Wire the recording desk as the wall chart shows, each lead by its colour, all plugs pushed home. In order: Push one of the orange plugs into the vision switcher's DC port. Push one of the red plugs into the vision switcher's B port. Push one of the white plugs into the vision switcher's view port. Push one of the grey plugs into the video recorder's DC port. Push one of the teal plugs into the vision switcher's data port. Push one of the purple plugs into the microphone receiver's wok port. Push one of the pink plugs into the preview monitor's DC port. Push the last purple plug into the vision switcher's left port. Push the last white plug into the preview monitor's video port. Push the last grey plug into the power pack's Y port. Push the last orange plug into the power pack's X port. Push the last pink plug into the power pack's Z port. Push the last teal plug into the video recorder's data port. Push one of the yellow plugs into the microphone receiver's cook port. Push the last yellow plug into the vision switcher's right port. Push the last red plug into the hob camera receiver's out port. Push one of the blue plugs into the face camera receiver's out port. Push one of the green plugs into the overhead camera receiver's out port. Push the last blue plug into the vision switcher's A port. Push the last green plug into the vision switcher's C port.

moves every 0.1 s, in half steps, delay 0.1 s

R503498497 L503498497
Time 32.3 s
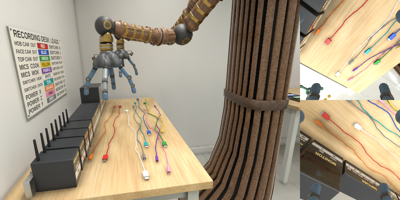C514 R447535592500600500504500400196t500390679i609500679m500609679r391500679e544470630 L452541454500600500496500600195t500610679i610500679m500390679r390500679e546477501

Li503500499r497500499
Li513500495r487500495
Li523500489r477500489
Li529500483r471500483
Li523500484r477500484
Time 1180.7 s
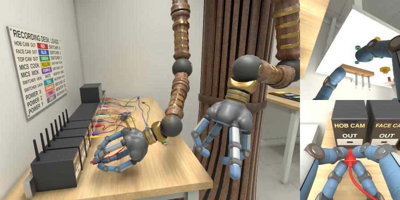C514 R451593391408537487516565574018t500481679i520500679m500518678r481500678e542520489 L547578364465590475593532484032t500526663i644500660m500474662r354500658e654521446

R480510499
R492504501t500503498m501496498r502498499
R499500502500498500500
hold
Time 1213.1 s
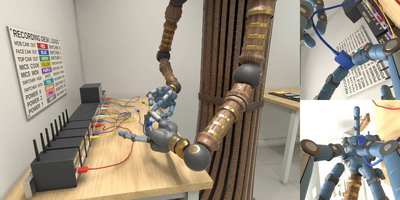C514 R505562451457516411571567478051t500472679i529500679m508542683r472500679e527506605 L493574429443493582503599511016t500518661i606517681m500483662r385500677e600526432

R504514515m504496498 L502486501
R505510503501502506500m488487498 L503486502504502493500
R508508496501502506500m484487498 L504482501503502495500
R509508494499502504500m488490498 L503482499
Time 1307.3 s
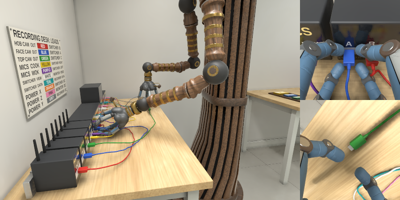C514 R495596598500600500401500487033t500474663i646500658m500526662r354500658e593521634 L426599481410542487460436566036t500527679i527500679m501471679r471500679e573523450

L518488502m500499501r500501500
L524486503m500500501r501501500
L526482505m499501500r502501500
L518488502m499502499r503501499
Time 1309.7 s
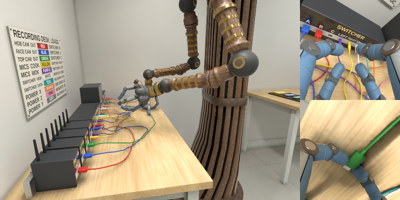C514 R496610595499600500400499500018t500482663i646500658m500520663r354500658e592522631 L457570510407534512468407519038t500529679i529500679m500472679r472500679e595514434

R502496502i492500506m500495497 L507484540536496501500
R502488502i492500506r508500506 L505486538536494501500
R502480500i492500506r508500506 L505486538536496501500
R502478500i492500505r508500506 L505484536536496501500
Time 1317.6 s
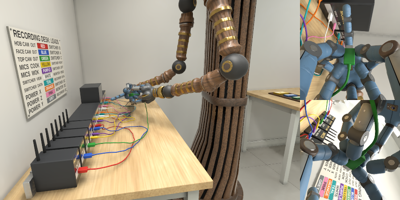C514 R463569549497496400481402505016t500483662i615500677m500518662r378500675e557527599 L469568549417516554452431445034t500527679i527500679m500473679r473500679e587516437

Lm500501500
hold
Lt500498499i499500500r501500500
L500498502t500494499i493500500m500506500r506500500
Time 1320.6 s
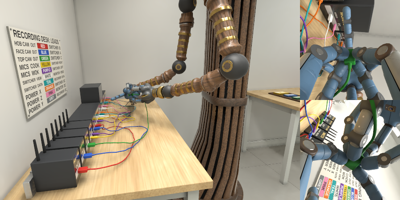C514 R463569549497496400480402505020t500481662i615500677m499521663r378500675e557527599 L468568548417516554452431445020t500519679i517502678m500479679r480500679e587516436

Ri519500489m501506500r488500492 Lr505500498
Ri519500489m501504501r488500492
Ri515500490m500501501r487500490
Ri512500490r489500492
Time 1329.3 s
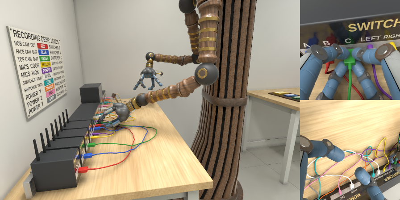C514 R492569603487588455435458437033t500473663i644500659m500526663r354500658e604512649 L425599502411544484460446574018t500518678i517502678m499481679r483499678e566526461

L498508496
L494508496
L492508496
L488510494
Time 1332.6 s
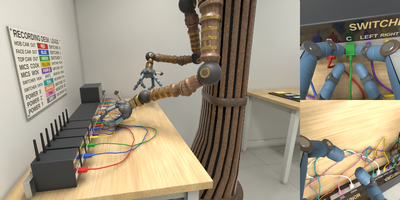C514 R492569603487588455435458437033t500473663i644500659m500526663r354500658e604512649 L429595503412545484459446574035t500527679i527500679m500473679r473500679e569525456

L548462505502500488500t500502500e511486454
L558452507502500484500t500502500i503500500m500497500r497500500e515484454
L568446508504500480500t500507500i507500500m500493500r492500500e517484454
L572444510504498480500t500513500i513500500m500487500r487500500e517484456
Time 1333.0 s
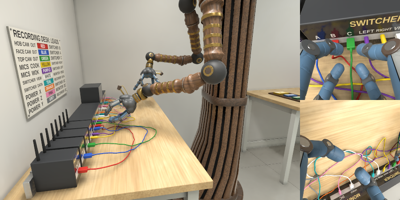C514 R492569603487588455435458437033t500473663i644500659m500526663r354500658e604512649 L439588504416552484455449573040t500530679i530500679m500470679r470500679e571522447

L576448510t500513500i513500500m500487500r487500500
L580452510t500508500
L582454510498500502500
L582454510498500506500
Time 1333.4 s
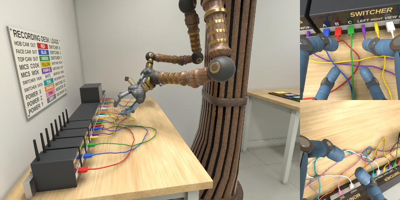C514 R492569603487588455435458437033t500473663i644500659m500526663r354500658e604512649 L455577507421560485450452572068t500544679i543500679m500457679r457500679e575518437

L582454510498498508500
L580458510498498506500
L564466509498500504500
L544476507500500504500
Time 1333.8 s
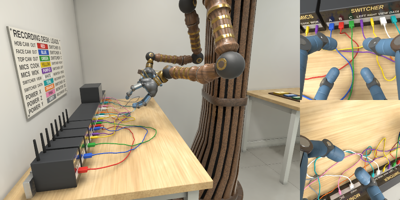C514 R492569603487588455435458437033t500473663i644500659m500526663r354500658e604512649 L473567509419556485452451573070t500545679i545500679m500455679r455500679e580514430

L522488501
hold
hold
hold
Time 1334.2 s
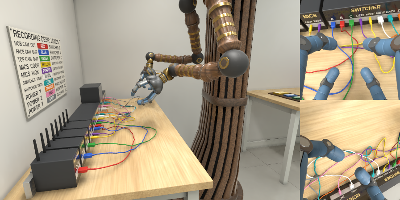C514 R492569603487588455435458437033t500473663i644500659m500526663r354500658e604512649 L479564510418555485453450573070t500545679i545500679m500455679r455500679e582513428

hold
hold
hold
hold
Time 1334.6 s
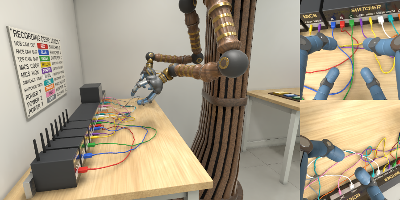C514 R492569603487588455435458437033t500473663i644500659m500526663r354500658e604512649 L479564510418555485453450573070t500545679i545500679m500455679r455500679e582513428

hold
hold
hold
hold
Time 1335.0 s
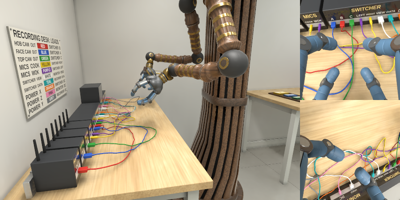C514 R492569603487588455435458437033t500473663i644500659m500526663r354500658e604512649 L479564510418555485453450573070t500545679i545500679m500455679r455500679e582513428

done
